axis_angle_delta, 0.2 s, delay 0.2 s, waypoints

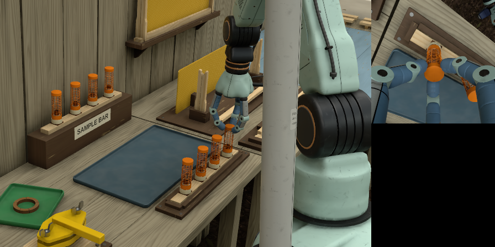R 383 -173 111, 0 0 -100, -40 92 0, 21, tips 0 -17 147, 17 10 146, -17 10 146. Base. Camera -594 898 776, 66 -62 -42, -66 -75 7

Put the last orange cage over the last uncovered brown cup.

position: 0.0 0.0 0.0; rotation: 0.00 0.33 0.94 0.5; gripper: 3.1; thumb: 0.0 -0.6 0.0; index: 0.5 0.3 0.0; middle: -0.5 0.3 0.0
base: 0.1 0.0 0.0
